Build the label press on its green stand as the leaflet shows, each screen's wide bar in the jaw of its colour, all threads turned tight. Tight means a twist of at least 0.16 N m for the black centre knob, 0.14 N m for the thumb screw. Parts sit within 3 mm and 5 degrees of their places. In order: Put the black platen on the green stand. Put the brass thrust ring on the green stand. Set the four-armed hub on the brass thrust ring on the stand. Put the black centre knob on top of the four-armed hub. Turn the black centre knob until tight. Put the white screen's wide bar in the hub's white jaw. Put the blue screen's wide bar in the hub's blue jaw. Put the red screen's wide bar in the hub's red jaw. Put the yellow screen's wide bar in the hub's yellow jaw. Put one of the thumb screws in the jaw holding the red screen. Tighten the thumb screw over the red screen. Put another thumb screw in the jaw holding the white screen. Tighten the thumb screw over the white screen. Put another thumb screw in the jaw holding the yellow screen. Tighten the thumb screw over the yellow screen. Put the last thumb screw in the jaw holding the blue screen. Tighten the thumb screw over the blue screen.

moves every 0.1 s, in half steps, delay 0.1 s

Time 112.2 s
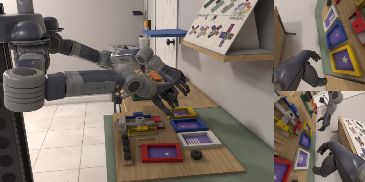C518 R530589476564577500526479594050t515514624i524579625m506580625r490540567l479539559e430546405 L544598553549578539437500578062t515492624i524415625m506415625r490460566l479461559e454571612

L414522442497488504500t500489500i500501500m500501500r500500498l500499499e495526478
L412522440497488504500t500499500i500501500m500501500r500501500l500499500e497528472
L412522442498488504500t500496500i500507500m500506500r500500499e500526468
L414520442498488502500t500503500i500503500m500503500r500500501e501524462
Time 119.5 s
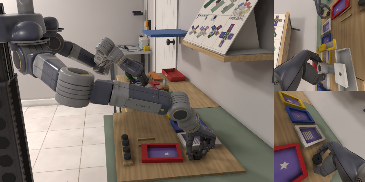C518 R549622454500600500579500562041t515519624i524574625m506575625r490540567l479539559e457549420 L502587553534583545420500560030t516478624i524432626m506435625r490457556l478458551e449578615

Rt500504500i500495500m500495500
Rt500504500i500495500m500495500
Rt500504500i500495500m500495500
Rt500499500i500501500m500495500
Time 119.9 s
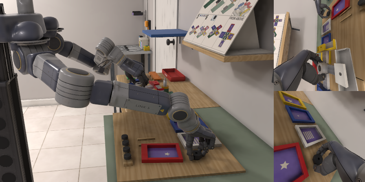C518 R549622454500600500579500562034t515521625i524570626m506570625r490540567l479539559e457550420 L502587554534583545420500560030t516478624i524432626m506435625r490457556l478458551e449578615

Rt500505499i500498499m500499499r500500499
Rt501511498i499496499m500498499r500500497l500500498 Lt500483496
hold
Rt501509498m500497499r500500497l501500497
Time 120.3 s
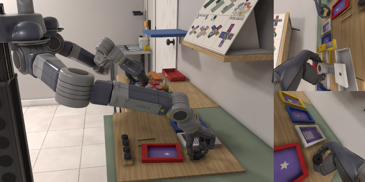C518 R549622454500600500579500562032t515523624i524570625m506569625r490540564l479540558e457550420 L502587554534583545420500560030t516478624i524432626m506435625r490457556l478458551e449578615

R498496502t501509499i500494499m500495499r500500497
Rr500500497l501501498
Rt500509498r500500497l500500498
Rt501510498i499494499r500500497l500500498
